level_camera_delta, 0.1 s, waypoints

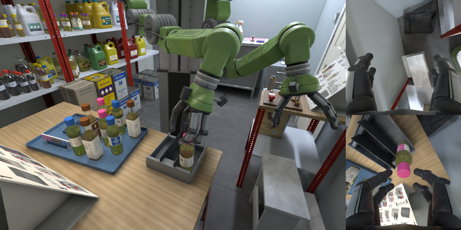R 26 301 390, -35 93 -14, 37 0 -93, 45, tips 18 -31 147, 18 31 147, -18 30 147, -18 -30 147. L 399 300 444, 19 91 -38, -68 40 61, 126, tips 18 74 147, 18 -74 147, -18 -74 147, -18 74 147. Base. Camera 472, 0 52 86, 100 1 0

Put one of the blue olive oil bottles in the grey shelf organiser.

R493487503500500500508t500496500i500504500m500505500r500495500 L500500500 B500500500
